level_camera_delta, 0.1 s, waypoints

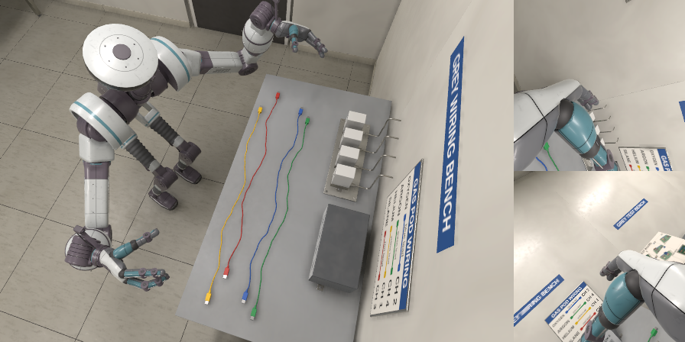R -310 951 205, 94 1 35, 34 -30 -89, 119, tips 21 -14 152, 30 130 154, 6 130 155. L 186 984 1016, 35 1 -94, -85 -41 -32, 119, tips 21 13 152, 30 -130 154, 6 -130 154. Base. Camera 1321, -2 90 44, 100 2 0

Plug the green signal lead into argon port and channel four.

R498500499500500500500 L498499499500500500500 B499491511
